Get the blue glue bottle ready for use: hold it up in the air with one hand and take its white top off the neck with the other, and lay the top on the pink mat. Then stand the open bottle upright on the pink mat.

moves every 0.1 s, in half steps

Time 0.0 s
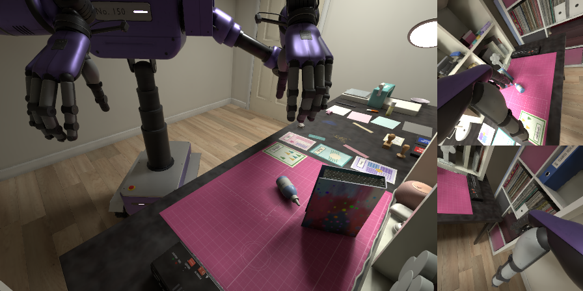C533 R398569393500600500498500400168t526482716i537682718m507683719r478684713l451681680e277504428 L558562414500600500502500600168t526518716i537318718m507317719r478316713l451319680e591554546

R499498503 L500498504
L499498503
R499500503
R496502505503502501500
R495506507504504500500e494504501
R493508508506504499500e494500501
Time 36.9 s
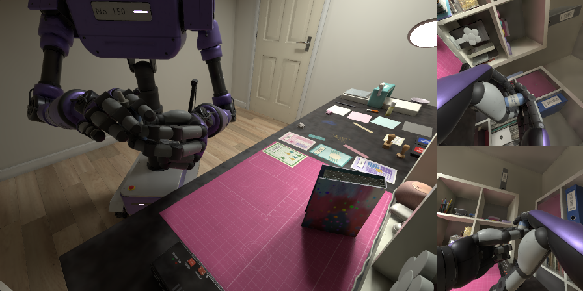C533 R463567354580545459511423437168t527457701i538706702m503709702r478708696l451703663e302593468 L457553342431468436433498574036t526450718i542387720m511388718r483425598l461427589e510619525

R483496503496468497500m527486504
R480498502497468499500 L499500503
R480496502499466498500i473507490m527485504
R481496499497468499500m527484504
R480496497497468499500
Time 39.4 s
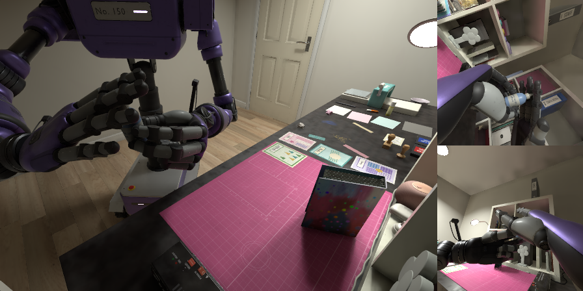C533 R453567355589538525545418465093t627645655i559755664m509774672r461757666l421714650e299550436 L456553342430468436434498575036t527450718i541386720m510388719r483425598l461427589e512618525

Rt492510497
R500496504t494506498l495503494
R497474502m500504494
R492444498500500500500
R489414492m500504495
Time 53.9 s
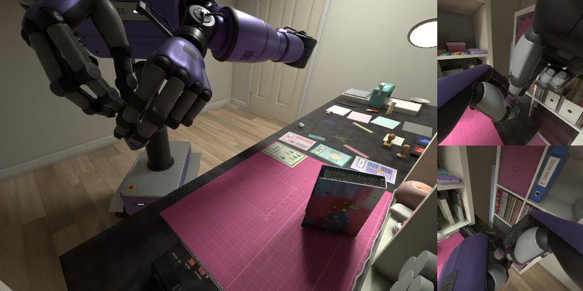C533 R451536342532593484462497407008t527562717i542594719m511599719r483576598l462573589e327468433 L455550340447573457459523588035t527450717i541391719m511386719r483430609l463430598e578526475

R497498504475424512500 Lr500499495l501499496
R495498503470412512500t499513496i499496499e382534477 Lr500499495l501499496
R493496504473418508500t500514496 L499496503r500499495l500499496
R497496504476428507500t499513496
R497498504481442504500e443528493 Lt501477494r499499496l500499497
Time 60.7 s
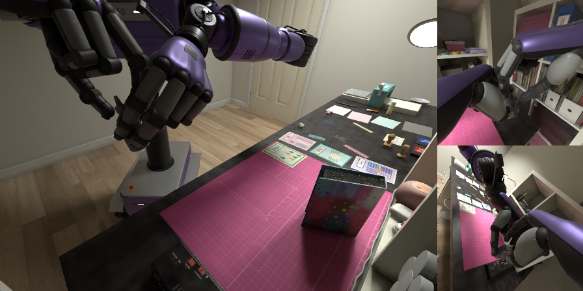C533 R451537343531594484595468500033t526552718i542611719m512611719r483570616l463568604e306495426 L455550340446574458460521589034t526449718i542391719m511386720r482425598l462426589e578525475

R497492499513542490500
R498494497515544489500e469478502
R497496495516544491500
R497496495512542493500m498504501
R500496500510538494500m499505501
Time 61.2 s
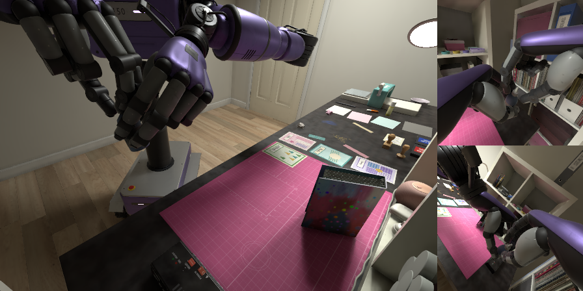C533 R451536342533593484584464460032t526552718i542611719m510608718r483570616l463568604e293483427 L455550340446573458459520589034t526449718i542391719m511386720r482425598l462426589e578525476

R501496502511534496500m499506501
R499498503511532496500m500506502
R500500504510532497500e524476502
R501500506511534499500e523496501
R501498506512536498500e524524493
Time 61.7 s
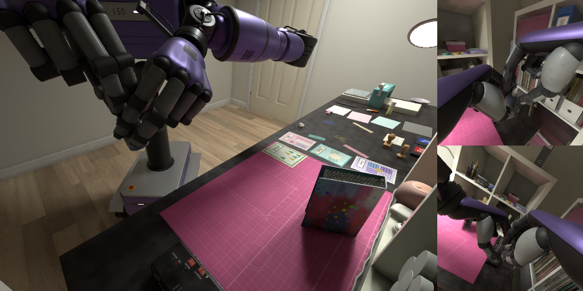C533 R451536342533593485564466431034t526552718i542611719m510614720r483570616l463568604e293470430 L455550340447573457459522588034t526449718i542391719m511386720r482425598l462426589e578525475

R500500504512540498500m501501500e528542489
R499502503514542497500m501500500e537542488
R503502505514542497500m501498499
R503498505516546496500
R503500505519558494500m500498500
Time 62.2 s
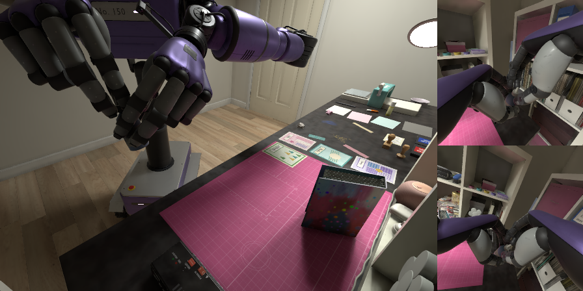C533 R451535342534593485525475406033t526552718i542610719m511613719r483570616l463568604e299473429 L455550340447573457459522588034t526449718i542391719m511386719r482425598l462426589e578525475

R502500503522566494500e594492504
R503502505527572494500i500502500m500499500
R502500503528578493500
R503500505527574494500
R501502506516544500500i500502501
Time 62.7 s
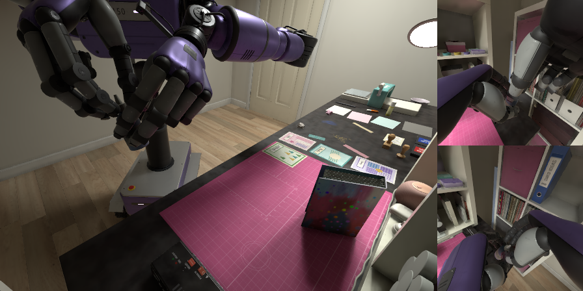C533 R451536342535592484458500409034t526552718i542612719m511612719r483570616l463568604e323471431 L455550340447573457459522588034t526449718i542391719m511386719r482425598l462426589e578525475

Ri500500501
Ri500499500
hold
L501498502499500498500
L501498502497500495500
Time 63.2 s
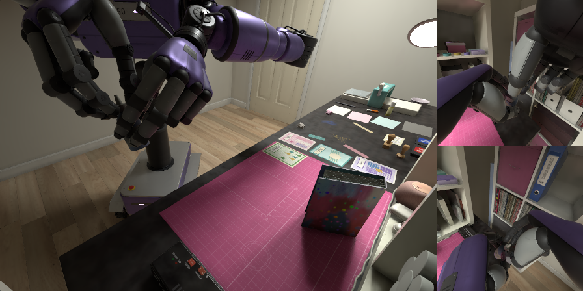C533 R451536342532593484457500410033t526552718i542611719m511612719r483570616l463568604e327471432 L455550340448573456459523588034t526449718i542391719m511386719r482425598l462426589e578525475

L498498501495500491500
L497500502492500491500
L497500502493500492500
hold
hold
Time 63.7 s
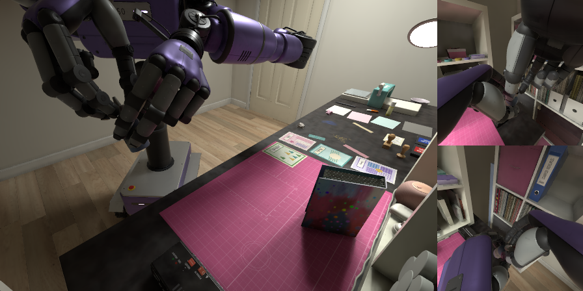C533 R451536342532593484457500410033t526552718i542611719m511612719r483570616l463568604e328471432 L455550340452574453461530587034t526449718i542391719m511386719r482425598l462426589e577526474

hold
Lt501478494m500514494
Rt500506500i500495500m500495500
hold
Rt500506500i500495500m500495500
Rt500505500i500495500m500495500
